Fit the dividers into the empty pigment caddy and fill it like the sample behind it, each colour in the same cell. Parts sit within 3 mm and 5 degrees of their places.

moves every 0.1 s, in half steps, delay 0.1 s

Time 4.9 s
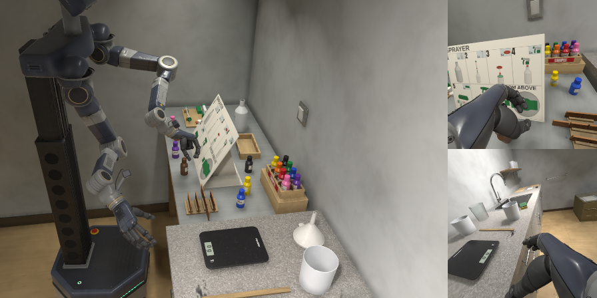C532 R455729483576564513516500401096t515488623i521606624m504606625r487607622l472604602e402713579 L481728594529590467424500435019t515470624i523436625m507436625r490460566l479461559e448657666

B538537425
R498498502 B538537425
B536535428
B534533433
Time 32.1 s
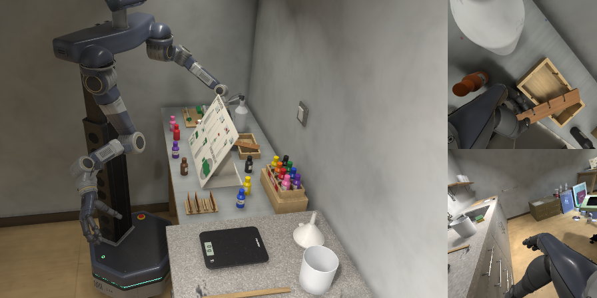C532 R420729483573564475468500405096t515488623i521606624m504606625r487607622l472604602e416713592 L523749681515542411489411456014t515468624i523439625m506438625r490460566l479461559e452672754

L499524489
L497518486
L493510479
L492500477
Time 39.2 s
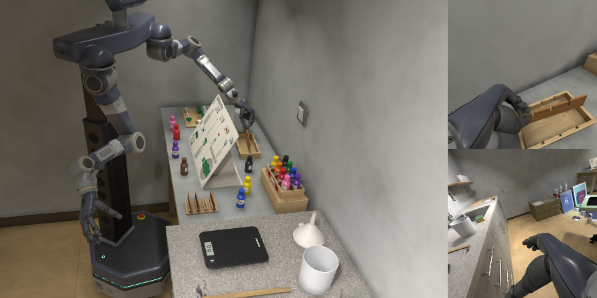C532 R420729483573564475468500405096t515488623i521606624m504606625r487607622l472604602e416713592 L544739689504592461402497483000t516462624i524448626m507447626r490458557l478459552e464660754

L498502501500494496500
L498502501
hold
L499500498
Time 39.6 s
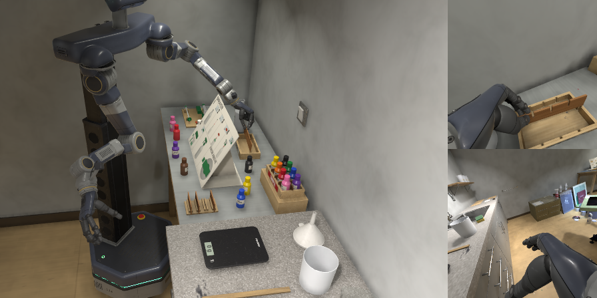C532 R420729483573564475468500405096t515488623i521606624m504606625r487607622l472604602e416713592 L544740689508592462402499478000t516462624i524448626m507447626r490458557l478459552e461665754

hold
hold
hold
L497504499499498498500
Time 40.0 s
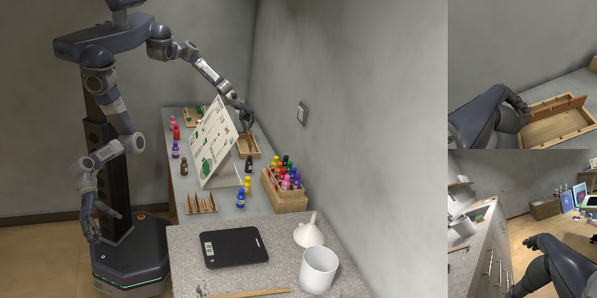C532 R420729483573564475468500405096t515488623i521606624m504606625r487607622l472604602e416713592 L545740689508592462402499478000t516462624i524448626m507447626r490458557l478459552e461665754

L497510499
L498514501
L498512501
L498508496
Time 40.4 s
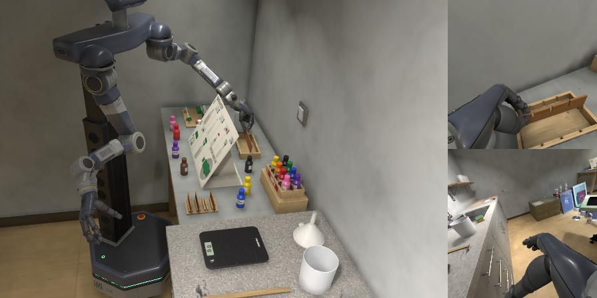C532 R420729483573564475468500405096t515488623i521606624m504606625r487607622l472604602e416713592 L545743689508592461403500477000t516462624i524448626m507447626r490458557l478459552e460668753

L499506494
L499508494
L496510497499500498500
L496510500498500496500
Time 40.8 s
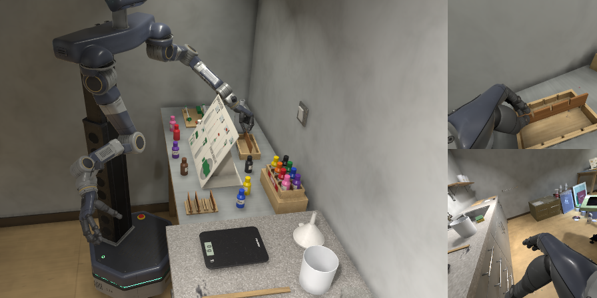C532 R420729483573564475468500405096t515488623i521606624m504606625r487607622l472604602e416713592 L545745689509592461403500478000t516462624i524448626m507447626r490458557l478459552e460670752

L495510503499500494500
L495508503499500494500
L496508505500498496500
L497506504
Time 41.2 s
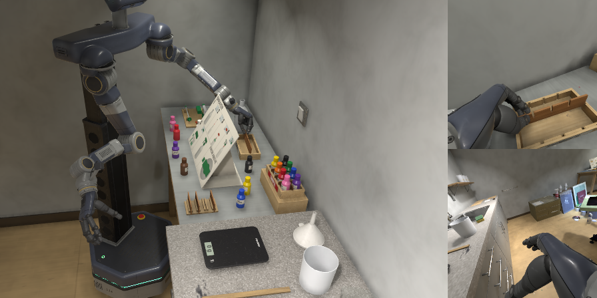C532 R420729483573564475468500405096t515488623i521606624m504606625r487607622l472604602e416713592 L544747689512591460403503478000t516462624i524448626m507447626r490458557l478459552e457674752

Lt500493498i498506497
hold
hold
L498500501
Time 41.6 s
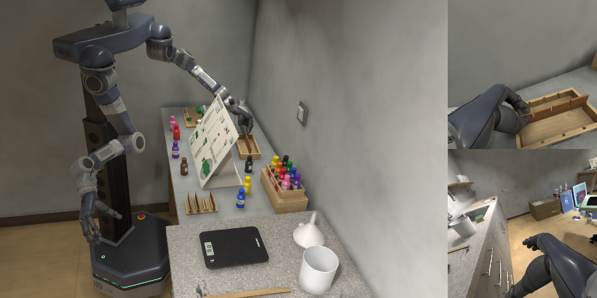C532 R420729483573564475468500405096t515488623i521606624m504606625r487607622l472604602e416713592 L544748689513591461403504477000t516463624i524448626m507447625r490458557l478459552e455675751

L496500502499500498500
hold
L498500501
hold
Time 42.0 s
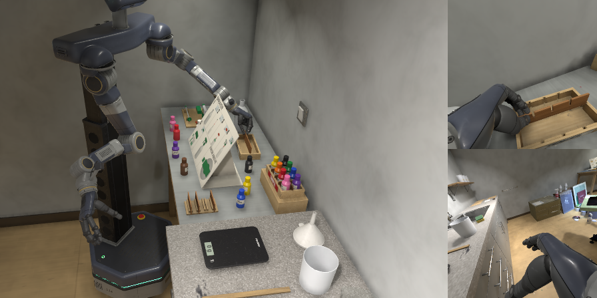C532 R420729483573564475468500405096t515488623i521606624m504606625r487607622l472604602e416713592 L544748689513591460403504477000t516463624i524448625m507447625r490458557l478459552e455676751

Li499504498m499503498
hold
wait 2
L498486501
L498474501
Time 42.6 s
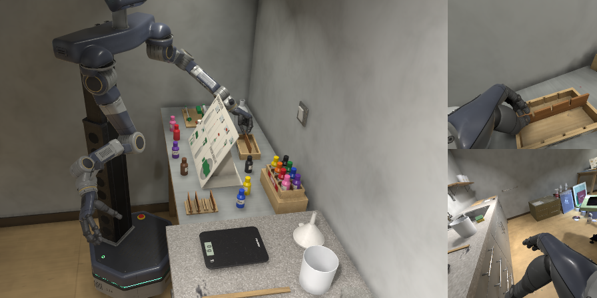C532 R420729483573564475468500405096t515488623i521606624m504606625r487607622l472604602e416713592 L544748689513591460403504477000t516463624i524448625m506447625r490458557l478459552e455676751

L498468501504500503500e517466511
L501470502505500504500t499492498i499504499
L501476502506502506500
L500482500506502506500
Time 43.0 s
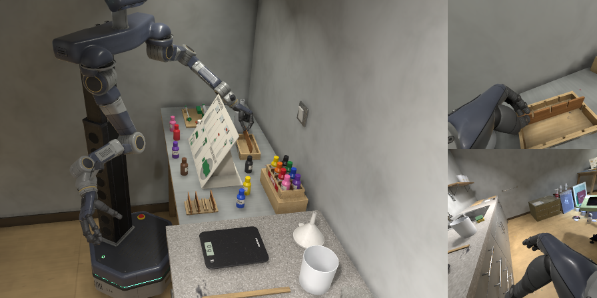C532 R420729483573564475468500405096t515488623i521606624m504606625r487607622l472604602e416714592 L545742690511592462403502477000t516461624i524449625m506447625r490458557l478459552e457670753

L500488500
L500492500t499497499i500501500r500500501
L498494501l500500501
Lr500501502
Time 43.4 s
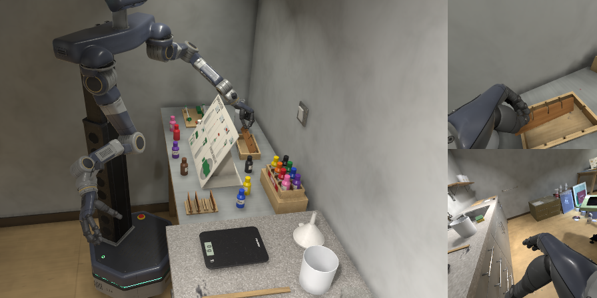C532 R420729483573564475468500405096t515488623i521606624m504606625r487607622l472604602e416714592 L545740690509593464402501478000t516461624i524449625m506447625r490458558l478459552e461666754

L498498501t499496499
hold
hold
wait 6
L500502500497500499500
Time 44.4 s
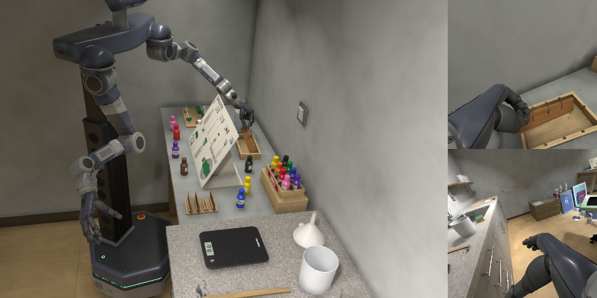C532 R420729483573564475468500405096t515488623i521606624m504606625r487607622l472604602e416714592 L545739690509593464402501478000t515461624i524450625m506447625r490458559l478459553e461665754

L501506502495502498500
L501510502493502499500
L501508502493502499500
L500510500492504498500
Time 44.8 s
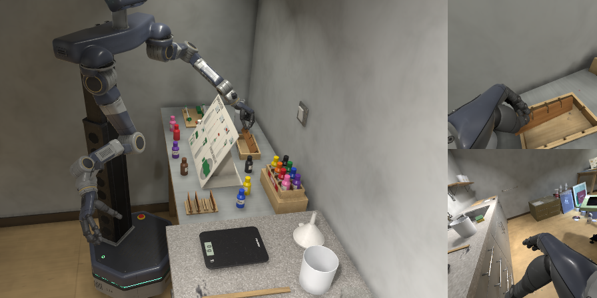C532 R420729483573564475468500405096t515488623i521606624m504606625r487607622l472604602e416714592 L546741690509591460402500479000t515461624i524450625m506447625r490458559l478459553e460666754

L500510500492504498500
L501508502493502499500
L501506502493502499500
L500506500495502498500
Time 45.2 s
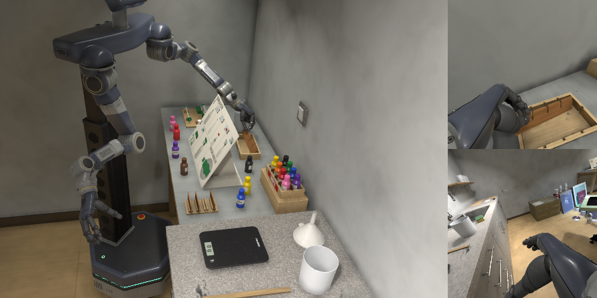C532 R420729483573564475468500405096t515488623i521606624m504606625r487607622l472604602e416714592 L546743690509589455402500481000t515461624i524450625m506447625r490458559l478459553e460665754

L500506500495502498500
L500506500
L498506501497500499500
L495502498497500499500
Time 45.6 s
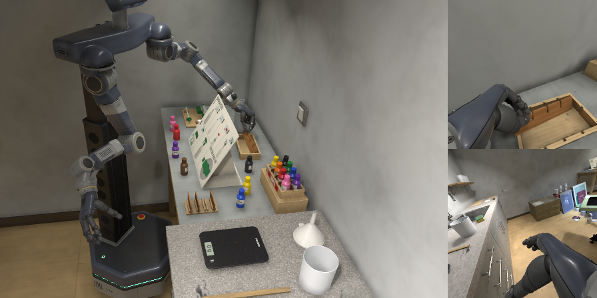C532 R420729483573564475468500405096t515488623i521606624m504606625r487607622l472604602e416714592 L547744690509587452402500482000t515461624i524450625m506447625r490458559l478459553e461665754

L492500498
L490500498t498495498i499502499m500504498
L490500498t498494498i499503499r500500499
L490500498r500499499
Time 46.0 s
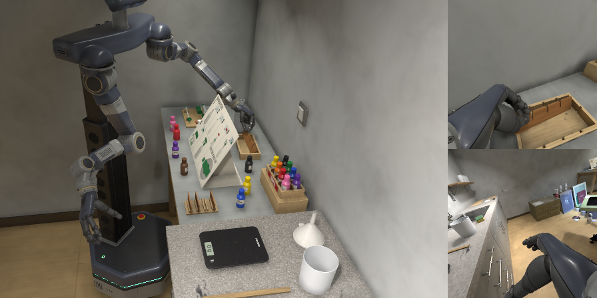C532 R420729483573564475468500405096t515488623i521606624m504606625r487607622l472604602e416714592 L546744690509586451402501482000t515460624i524449625m506447625r490458559l478459553e460666754

L491502500t499494498l501500499
L493502499r500499499
L494502501
hold
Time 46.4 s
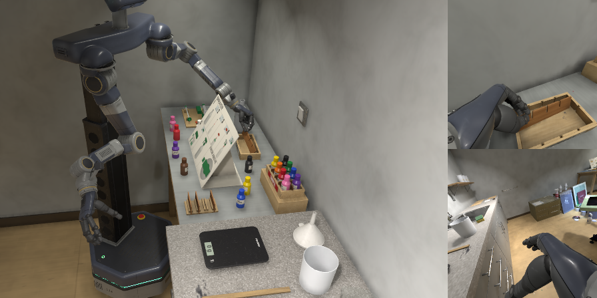C532 R420729483573564475468500405096t515488623i521606624m504606625r487607622l472604602e416714592 L545744689509586451402501482000t515460624i523450625m506447625r490458558l479459553e459666754

hold
hold
L493500499t499497499i500501500m500502499
L490496498t501500500i500501500m500501500
L488496499t500502500i500498500m500499500
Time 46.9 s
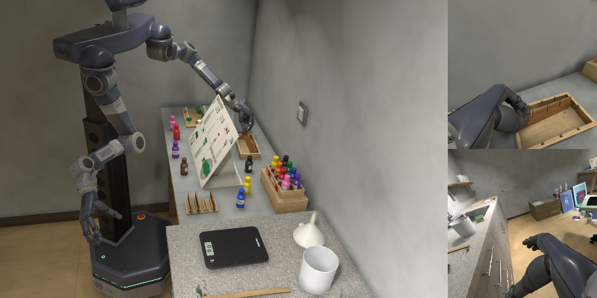C532 R420729483573564475468500405096t515488623i521606624m504606625r487607622l472604602e416714592 L544744689509586451402501482000t515460624i524450625m506447625r490457558l479459552e458666754

L486498499t500503500i500497500m500497500
L486500499499500503500t500503500i501492501m500496500
L486500499t500505500i500490500m500494500r500500502l500501502
L488500499i500488500m500494500l500501504
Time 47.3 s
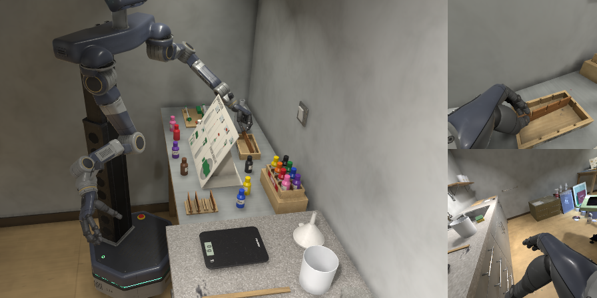C532 R420729483573564475468500405096t515488623i521606624m504606625r487607622l472604602e416714592 L542743689509586451402500482003t515463624i524447625m506443625r490457558l479459552e456667755

L490500498i500494500m500497500r500503504
L492498498t500501500i500498500r500502504l500500502
L495498498i500502500r500500503l500500502
Lr500499503
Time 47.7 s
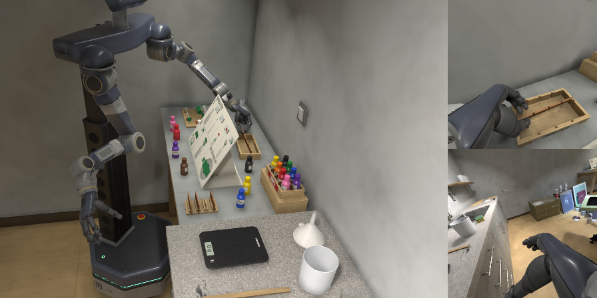C532 R420729483573564475468500405096t515488623i521606624m504606625r487607622l472604602e416714592 L540744689508586450402499482014t515467624i524438626m506439625r490460562l479460556e455667755

L497500499r500500502l500500502
hold
Lr500501501l500500501
Lr500500501
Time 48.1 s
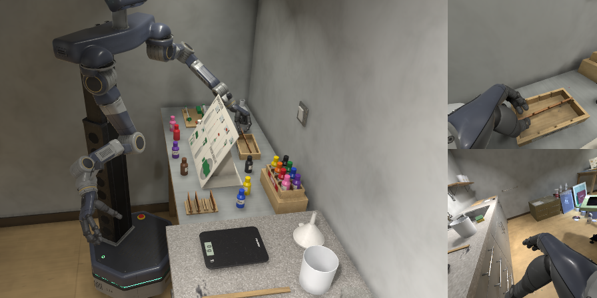C532 R420729483573564475468500405096t515488623i521606624m504606625r487607622l472604602e416714592 L540744689508586450402499482013t515467624i524439625m506439625r490459565l478460558e455667755

Lr500500501
Ll501501501
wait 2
L501504497
L506510494
L509512488
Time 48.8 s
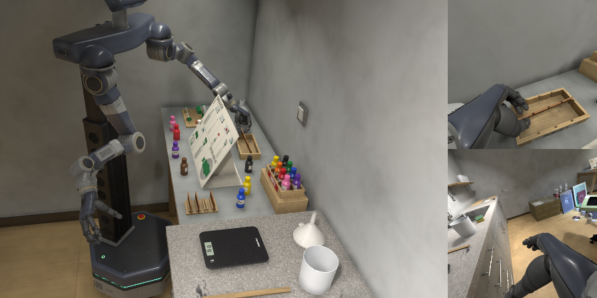C532 R420729483573564475468500405096t515488623i521606624m504606625r487607622l472604602e416714592 L540745688508586450402499482013t515467624i524439625m506439625r490460566l479461559e455668755

L508510482501502502500
L507508478
L507506480
L505504484500502500500
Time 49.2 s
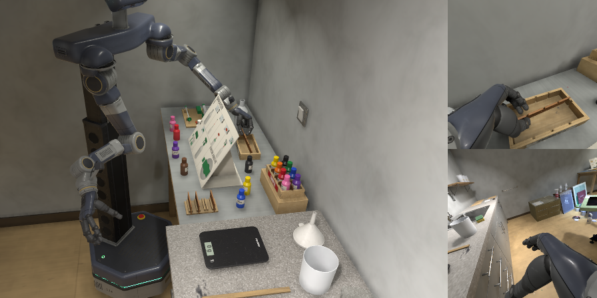C532 R420729483573564475468500405096t515488623i521606624m504606625r487607622l472604602e416714592 L543747684507587451401498483013t515467624i524439625m506439625r490460566l479461559e459670753

L504502486
L502502490
L502500495500500500500
L498500496
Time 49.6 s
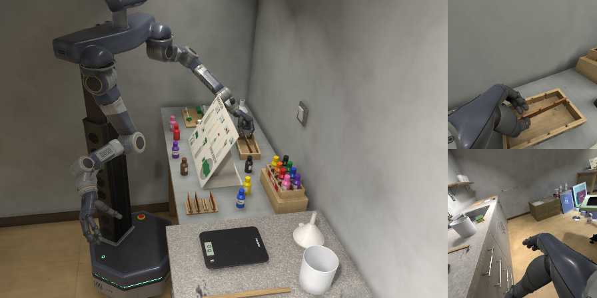C532 R420729483573564475468500405096t515488623i521606624m504606625r487607622l472604602e416714592 L544748682506587451401498484013t515467624i524439625m506439625r490460566l479461559e461672751

hold
hold
hold
Lt500495500i500505500m500505500
hold
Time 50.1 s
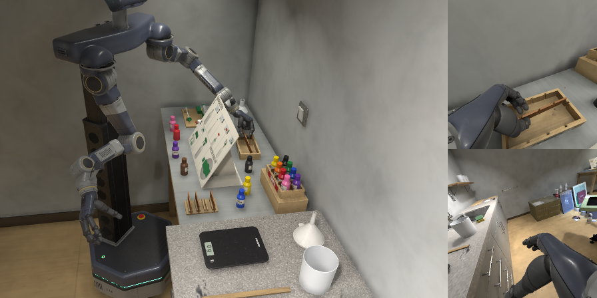C532 R420729483573564475468500405096t515488623i521606624m504606625r487607622l472604602e416714592 L544748681506587451401498484013t515467624i524439625m506439625r490460566l479461559e461672751

Lt500495500i500505500m500505500
Lt500501500i500506500m500505500
Li500505500m500505500
Lt500499500i500501500m500503500
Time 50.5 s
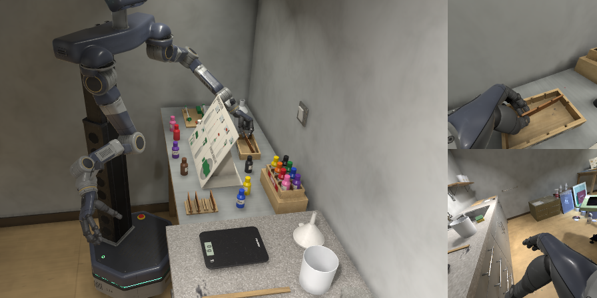C532 R420729483573564475468500405096t515488623i521606624m504606625r487607622l472604602e416714592 L544748681506587451401498484004t515463625i524445626m506445625r490460566l479461559e461672751

Lt500492498i499500499m500501499r500500499l500500499
Lt501488497i499501499m500501498r500500497l500500497
Lt501490497
Li499505499m500503499r500500497
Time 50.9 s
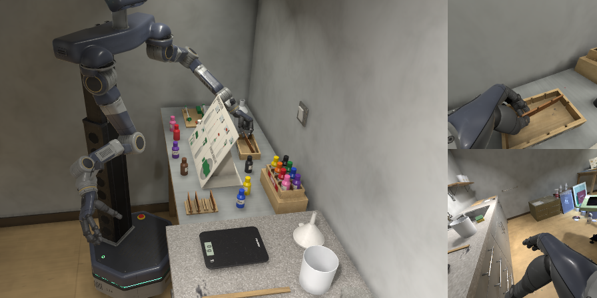C532 R420729483573564475468500405096t515488623i521606624m504606625r487607622l472604602e416714592 L544748681506587451401498484001t515462624i524446626m506446625r490460565l479461558e461672751

L499498498i499505498m500503499r500500497l501499498
Ll501499498
Lr500500497l501499498
Lr500500497l500500498
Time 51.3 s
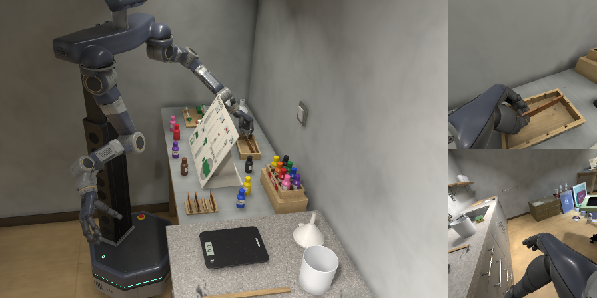C532 R420729483573564475468500405096t515488623i521606624m504606625r487607622l472604602e416714592 L544748681506587451401498484001t515462624i524446626m506447625r490459561l479460555e461672751

hold
L498494501
L498484501t500493498r499499499l500499499e510478506
L497480499498502501500e517466507
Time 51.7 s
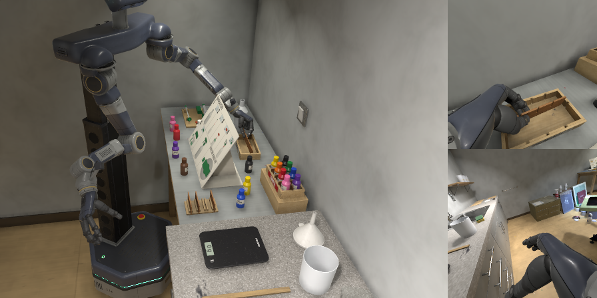C532 R420729483573564475468500405096t515488623i521606624m504606625r487607622l472604602e416714592 L544748681506587451401498484000t515462624i524446625m506446625r491460559l479460553e461672751

L497484499495506503500e522458507
L500488500492508502500r500499499
L501490502490506503500
L500490500490506503500
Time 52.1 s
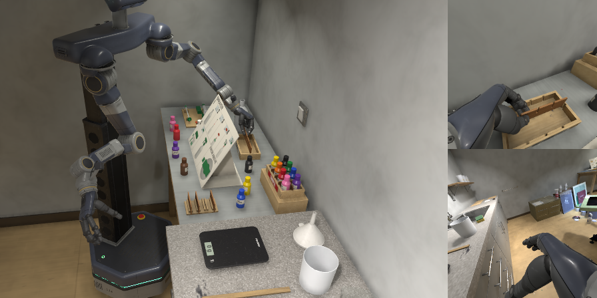C532 R420729483573564475468500405096t515488623i521606624m504606625r487607622l472604602e416713592 L544745681503585448401496488000t515462624i524446625m506446625r490459558l478459553e465664752

L498490501492506502500
L498492501492506502500
L500494500492506502500
L504496498492506502500
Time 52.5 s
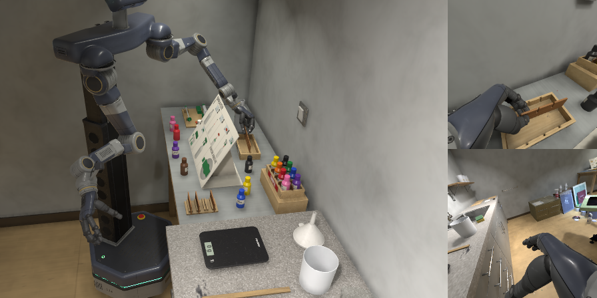C532 R420729483573564475468500405096t515488623i521606624m504606625r487607622l472604602e416713592 L544743681499581442401493493000t515462624i524446625m506446625r490458557l479459553e473652751

L504498498492504502500
L502498499496504500500
hold
L497498499
